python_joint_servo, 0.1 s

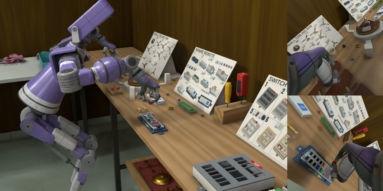R joints 132 90 -90 117 68 -70 7, 483 -435 104, 0 -39 -92, 96 26 -11, 2, tips 19 34 106, 18 57 108, 7 45 63, -10 42 56. L joints 146 129 -85 133 96 -78 -1, 291 438 128, 0 0 -100, -100 9 0, 7, tips 17 -31 106, 18 -63 108, 6 -43 74, -10 -41 66. Torso joints 293. Base. Camera 328 -1964 696, 7 94 -34, 100 -9 -3
right.servo_j([2.310, 1.565, -1.565, 2.034, 1.192, -1.220, 0.119])
right.gripper.move(0.002)
right.move_thumb(0.019, 0.034, 0.106)
right.move_index(0.018, 0.057, 0.108)
right.move_middle(0.007, 0.045, 0.063)
right.move_ring(-0.010, 0.042, 0.056)
left.servo_j([2.554, 2.249, -1.488, 2.314, 1.669, -1.357, -0.017])
left.gripper.move(0.007)
left.move_thumb(0.017, -0.031, 0.106)
left.move_index(0.018, -0.063, 0.108)
left.move_middle(0.006, -0.043, 0.074)
left.move_ring(-0.010, -0.041, 0.066)
torso.move(0.293)
base.move(0.000, 0.000, 0.000)

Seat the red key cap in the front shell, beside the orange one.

right.servo_j([2.255, 1.561, -1.597, 2.037, 1.140, -1.150, 0.154])
right.gripper.move(0.000)
right.move_thumb(0.019, 0.041, 0.102)
right.move_index(0.020, 0.050, 0.104)
right.move_middle(0.007, 0.045, 0.062)
right.move_ring(-0.010, 0.043, 0.056)
left.move_thumb(0.017, -0.031, 0.107)
left.move_index(0.017, -0.063, 0.108)
left.move_middle(0.006, -0.043, 0.075)
